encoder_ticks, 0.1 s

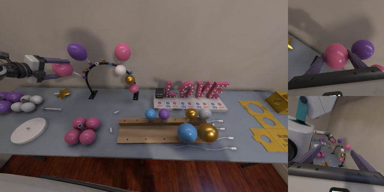R joints 7 41 64 142 -43 85 -20, 241 -209 510, 40 92 -7, 90 -37 25, 128. L joints 11 74 1 78 -77 40 27, 604 577 300, 89 -16 -43, 29 -53 80, 90. Torso joints 387. Base. Head 9 45. Camera 151 13 599, 70 11 -71, 16 -99 0
2127,2518,2774,3666,1555,3012,1821,128,2179,2891,2055,2939,1173,2504,2358,90,387,0,0,2048,2150,2561

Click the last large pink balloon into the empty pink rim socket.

2127,2518,2773,3666,1554,3012,1820,128,2312,2859,1971,2867,1139,2540,2350,85,387,0,0,2048,2150,2561
